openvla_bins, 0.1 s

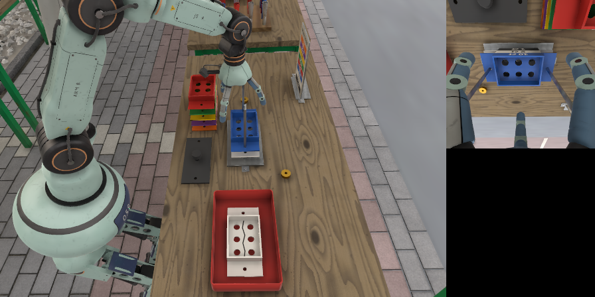R 41 -144 1013, 6 68 73, 51 -65 56, 142, tips 0 -82 147, 71 41 147, -72 42 146. Base. Camera 823, -5 -68 -73

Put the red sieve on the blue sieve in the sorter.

122 113 121 128 128 128 255 128 128 128 128 128 128 128 128 128 128 128 128
